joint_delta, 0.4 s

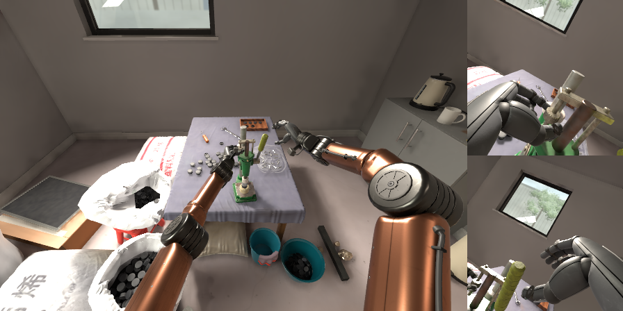R joints 19 48 13 71 -83 -31 62, 734 -187 463, 55 53 -64, 72 9 69, 50, tips 12 8 105, 18 71 105, 3 71 105, -10 72 102. L joints 1 107 107 22 7 -11 -55, 824 -49 328, 60 -77 -23, -79 -61 0, 14, tips 12 -20 104, 13 -57 104, 5 -37 54, -8 -35 49. Torso joints 29. Camera 67 -2 881, 79 -2 -62, -2 -100 0

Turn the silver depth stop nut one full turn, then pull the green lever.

R500500500499499500501501t500500500i500500500m500500500r500500500 L480551608572171319725495t500496501i500502501m500501508r500501507
